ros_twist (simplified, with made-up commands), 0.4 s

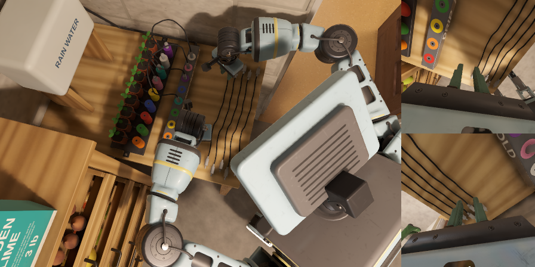R 619 -195 83, 0 -2 -100, 100 -8 0, 24. L 526 76 118, 5 -4 -100, -77 -64 -1, 24. Base. Camera 320 202 1030, 22 -16 -96, -73 -68 -5

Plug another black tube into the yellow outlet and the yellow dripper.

right_twist: {linear: {x: 0.043, y: -0.108, z: -0.026}, angular: {x: -0.91, y: -0.12, z: 0.89}}
right_gripper: {position: 0.024}
left_twist: {linear: {x: -0.122, y: 0.036, z: -0.093}, angular: {x: 0.64, y: 0.46, z: -0.33}}
left_gripper: {position: 0.024}
cmd_vel: {linear: {x: 0.000, y: 0.000}, angular: {z: 0.000}}
